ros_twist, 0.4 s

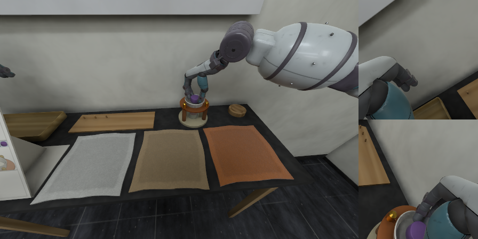R 726 -118 128, 0 0 -100, 77 64 0, 33, tips 22 29 153, 30 83 154, 6 83 154. L 659 557 259, 0 0 -100, -100 0 0, 119, tips 21 13 152, 30 -130 154, 6 -130 154. Base. Head -5 42. Camera 261 -7 415, 74 -6 -67, -9 -100 0

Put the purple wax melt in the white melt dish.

right_twist: {linear: {x: 0.000, y: 0.000, z: 0.000}, angular: {x: 0.00, y: 0.00, z: 0.00}}
right_gripper: {position: 0.034}
right_thumb: {thumb_x: 0.001, thumb_y: -0.025, thumb_z: 0.005}
right_index: {index_x: 0.002, index_y: 0.013, index_z: 0.003}
right_middle: {middle_x: -0.001, middle_y: 0.009, middle_z: 0.002}
left_twist: {linear: {x: 0.000, y: 0.000, z: 0.000}, angular: {x: 0.00, y: 0.00, z: 0.00}}
left_gripper: {position: 0.119}
left_thumb: {thumb_x: 0.000, thumb_y: 0.000, thumb_z: 0.000}
left_index: {index_x: 0.000, index_y: 0.000, index_z: 0.000}
left_middle: {middle_x: 0.000, middle_y: 0.000, middle_z: 0.000}
cmd_vel: {linear: {x: 0.000, y: 0.000}, angular: {z: 0.000}}
head: {pan: 0.00, tilt: 0.00}
